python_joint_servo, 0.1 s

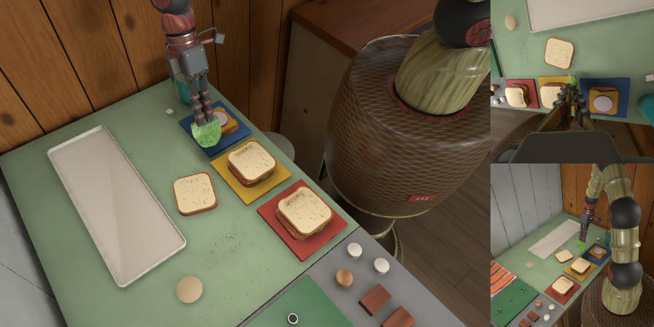R joints 97 24 24 96 17 47 -53, 23 -524 156, 23 13 -96, -80 -54 -26, 3. Torso joints 298. Base. Camera 616 -441 759, -59 2 -80, 3 100 0
arm.servo_j([1.696, 0.415, 0.418, 1.673, 0.291, 0.820, -0.932])
arm.gripper.move(0.003)
torso.move(0.298)
base.move(0.000, 0.000, 0.000)

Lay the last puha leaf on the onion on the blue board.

arm.servo_j([1.785, 0.417, 0.438, 1.692, 0.286, 0.840, -1.035])
arm.gripper.move(0.006)
